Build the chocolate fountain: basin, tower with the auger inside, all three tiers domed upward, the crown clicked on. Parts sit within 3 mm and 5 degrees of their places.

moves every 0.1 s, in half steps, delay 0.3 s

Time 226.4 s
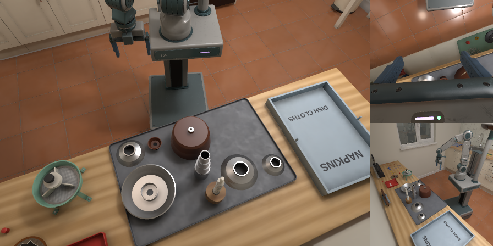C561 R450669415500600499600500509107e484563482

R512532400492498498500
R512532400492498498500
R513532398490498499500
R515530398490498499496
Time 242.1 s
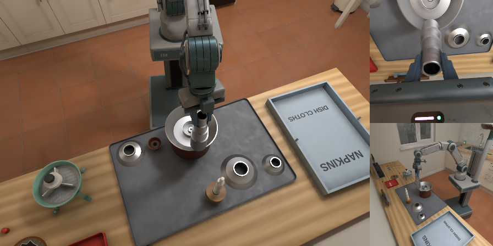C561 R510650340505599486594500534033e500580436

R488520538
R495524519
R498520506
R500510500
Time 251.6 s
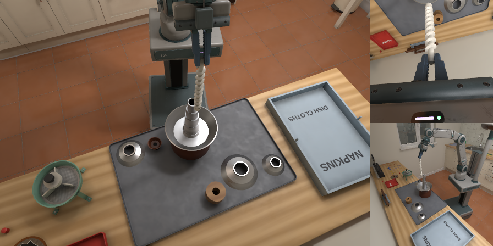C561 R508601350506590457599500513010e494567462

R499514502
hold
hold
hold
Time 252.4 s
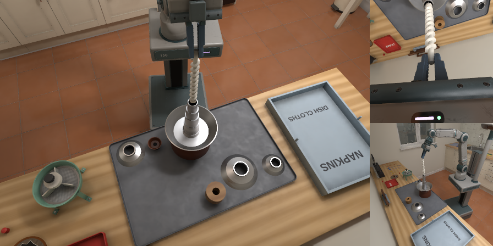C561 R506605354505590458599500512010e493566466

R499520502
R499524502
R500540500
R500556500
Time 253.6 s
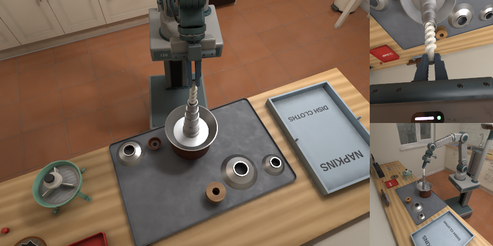C561 R506635354505590457599500512010e493566466

R499542502
R499526502e510502494
R500516500
R500512500
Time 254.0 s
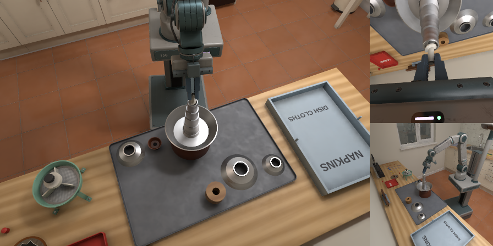C561 R506651354505590457599500512010e495567461

R498508499
hold
hold
R500502500500500500530
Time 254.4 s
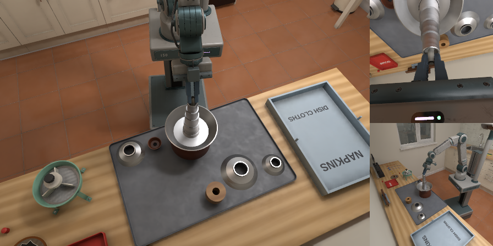C561 R506653354505590458599500512010e496567461

hold
R500500500
hold
R499486502
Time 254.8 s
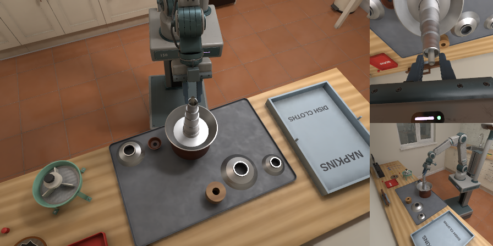C561 R506654354505590458599500512040e496567460

R499466504
R503452505498502499503
R510452501496502499500
R525466492494502500503
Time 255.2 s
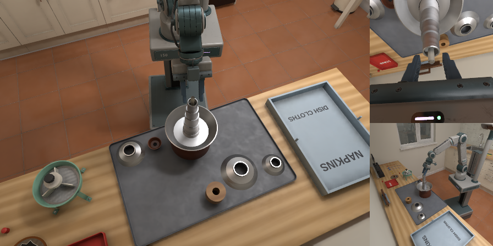C561 R505650354505590457599500512040e495567462

R542488482494502500500
R554514475494504500500
R559542472494504498500
R561564473492504500509
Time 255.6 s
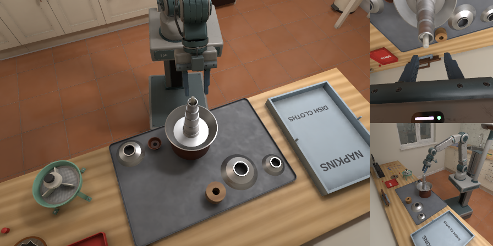C561 R511643353505589454599500511046e496566464

R559576472487506501500
R557582472484508500505
R555584473482508497500
R552586475482508497505
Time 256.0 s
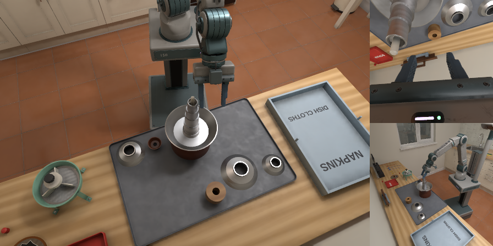C561 R522653348503586449600501507055e501569458

R550588476484508500500
R550588476485508500505
R550588476485506500500
R548586476485506500505
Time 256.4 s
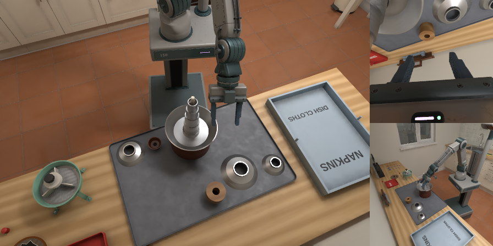C561 R535675341500578438600501500065e521578448

R548588476488506499500
R546588475490506499505
R541586472490506499500
R534574474490504499500
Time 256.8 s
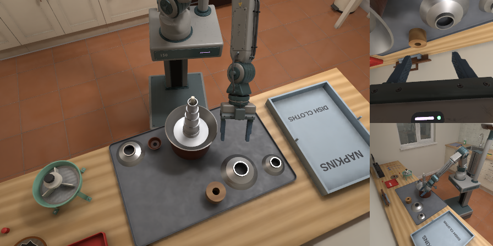C561 R545691336497572431600501496075e539590445

R521560477
R510542480
R500528484
R501518490
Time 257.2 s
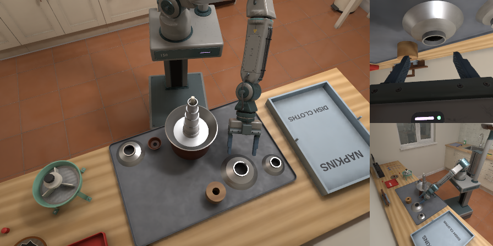C561 R554709330495567426600500493080e556611441

hold
hold
hold
hold
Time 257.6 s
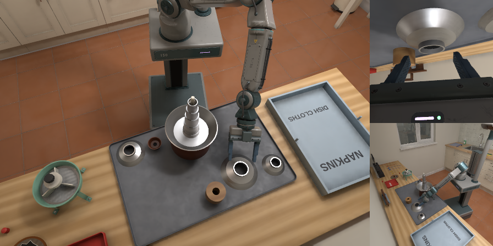C561 R554715327495567426600500493080e559618437

R500512485
R499522473499500502500
R500526469
R500520475
R499514481
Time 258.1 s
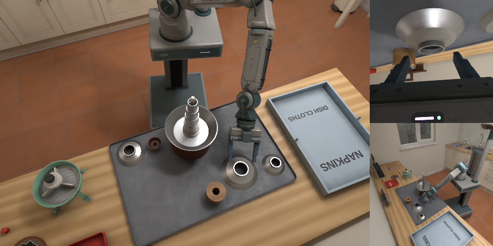C561 R554716325495567426600500493080e558621435

R499512487
R500506494
hold
hold
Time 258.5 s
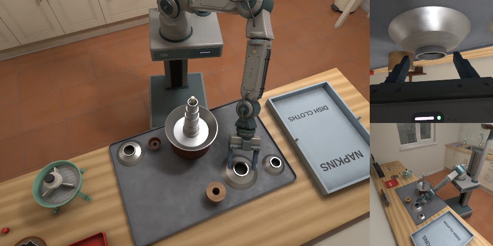C561 R554720321494567426600501493080e558625432

R500500500500500500465
hold
hold
hold
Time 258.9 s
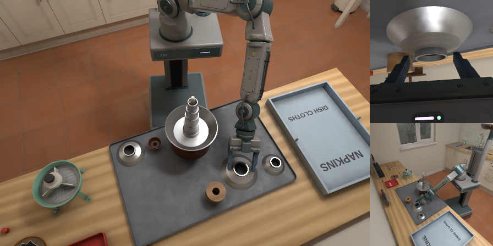C561 R554721320494567426600501493080e557626431

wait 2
R500478500500502500500
R498454501
R492428506500504500500
R483414510500506500500
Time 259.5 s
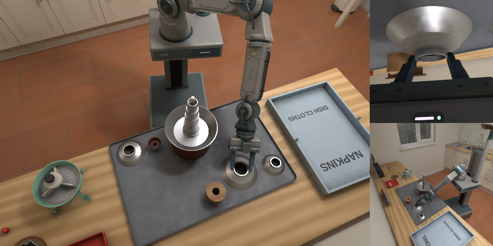C561 R554719320494567426600501492057e557625431

R477406515500508500500
R473404518500508500500
R472402519500510500500
R470402519500510500500
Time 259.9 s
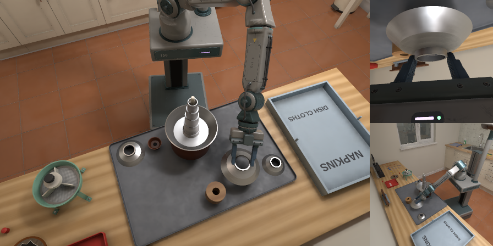C561 R551702322491567426599501488057e554612437

R470404519500510500500
R470404519500510500500
R470404519500512500500
R470402519500512500500
